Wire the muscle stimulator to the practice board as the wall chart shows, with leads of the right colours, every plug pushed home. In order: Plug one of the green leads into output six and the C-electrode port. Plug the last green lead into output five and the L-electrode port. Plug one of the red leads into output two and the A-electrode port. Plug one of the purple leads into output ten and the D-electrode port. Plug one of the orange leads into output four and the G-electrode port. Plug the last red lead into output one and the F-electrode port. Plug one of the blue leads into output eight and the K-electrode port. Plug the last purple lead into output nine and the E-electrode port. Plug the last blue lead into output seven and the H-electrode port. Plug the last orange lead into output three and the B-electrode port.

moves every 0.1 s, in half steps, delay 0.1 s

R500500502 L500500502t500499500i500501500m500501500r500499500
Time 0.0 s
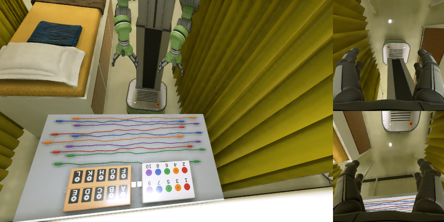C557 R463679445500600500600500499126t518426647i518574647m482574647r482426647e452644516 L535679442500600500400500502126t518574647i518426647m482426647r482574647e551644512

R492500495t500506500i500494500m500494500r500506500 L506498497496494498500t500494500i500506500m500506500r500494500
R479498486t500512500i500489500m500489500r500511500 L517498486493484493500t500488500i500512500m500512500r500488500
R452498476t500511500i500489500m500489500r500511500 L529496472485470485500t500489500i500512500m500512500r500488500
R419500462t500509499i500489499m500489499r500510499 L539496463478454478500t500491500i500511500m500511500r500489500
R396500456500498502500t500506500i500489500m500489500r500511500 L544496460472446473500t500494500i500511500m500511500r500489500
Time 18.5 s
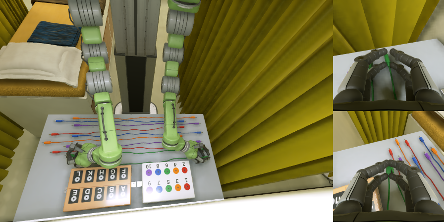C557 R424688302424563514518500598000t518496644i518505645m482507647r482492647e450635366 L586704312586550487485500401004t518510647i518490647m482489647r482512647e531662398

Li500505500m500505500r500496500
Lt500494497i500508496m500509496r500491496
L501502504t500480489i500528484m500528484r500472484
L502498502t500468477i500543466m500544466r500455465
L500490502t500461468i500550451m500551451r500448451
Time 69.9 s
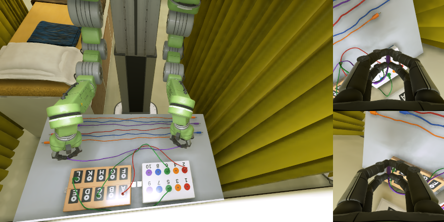C557 R427664298472595486585532542000t518496645i518505646m482508646r482492646e436634378 L544664316525596490587473459000t518504645i518495646m482492646r482507647e529634394

R532502456468534467500t500528480i500460469r500541468 L447484468467468530500t500472481i500541468m500543467r500458467
R533506450468536469500i500460468m500458467r500542467 L442492463467470530500t500471480i500542467m500543466r500457466
R538506438471532471500t500529480i500459467m500457466r500543466 L431498457472472527500t500471479i500542465m500544464r500456464
R546504426476526477500t500529479i500458466m500456465r500544465 L418500446477478522500t500470478i500543464m500545463r500455463
R546502426483518484500t500530478i500457465m500455464r500544463e509502477 L418502444485486515500i500544463m500546462r500455462e471508471
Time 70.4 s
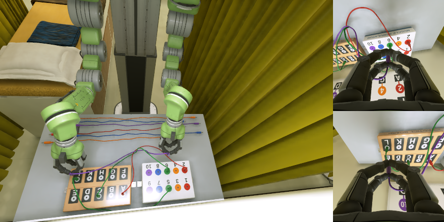C557 R438665282493592462600508501000t518497645i518506646m482509646r482492646e436643374 L527660305504593463600494494000t518504645i518495646m482492646r482507647e528645391

R538502438t500531477i500457463m500455462r500545462 L432502453492492507500t500469477i500544462m500546461r500454461
R525500458i500456462m500454461r500546461 L453500470496498501500i500545461m500547460r500453460
R515498477t500532476i500455461m500453460r500546460 L473500484t500468475i500546459m500547458r500453458
R508498493t500532475i500455460m500453459r500547458 L489500496t500467475i500546458m500548457r500452457
R504498501t500533474i500454458m500452457r500548457 Lt500467474i500547457m500549456r500452456
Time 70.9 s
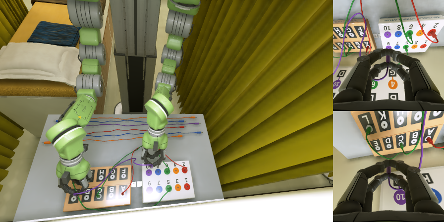C557 R446666267496590457600500492000t518497645i518505645m482508646r482492646e439639365 L511661293501590457600500502000t518503645i518495646m482492646r482507647e521645385

R502498502r500548456 Lt500466474i500547456m500549455r500451455
Rt500534473i500453456m500451455r500549455e502522490 Lt500466473i500548455m500550454r500451454
Rt500534472i500452455m500450454r500549453e502522490 Lt500466472i500548454m500550453r500450452
hold
hold
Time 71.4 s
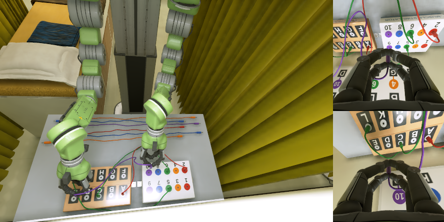C557 R447665267496590456600501493000t518497645i518506645m482508646r482492646e439641364 L510661293501590457600500502000t518503645i518495646m482492646r482508647e521645385

hold
hold
L500498502t500466473
hold
hold
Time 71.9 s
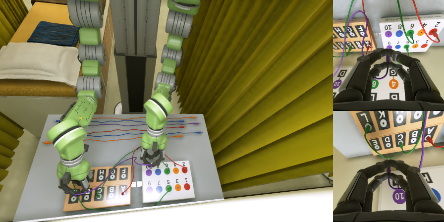C557 R447665267496590456600501493000t518497644i518506645m482508646r482492646e439642364 L510661293501590457600500501000t518503644i518494646m482492646r482507647e521645385

hold
hold
R500514502500500498500 L500514502
R500532500502500498500 L500532500
R500550500 L500548500
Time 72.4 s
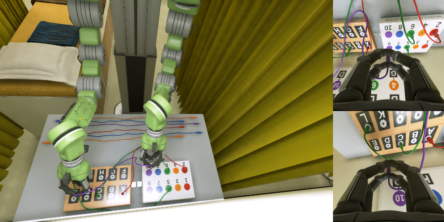C557 R446668267497590456600500493000t518497644i518506645m482508646r482492646e439642364 L510663293501590457600500501000t518503644i518494646m482492646r482507647e521646385

R500558500 L502558500
R501562504 L502562502
R501558504500500500500 L499558504
R502546502 L499546504
R502532502 L502534502
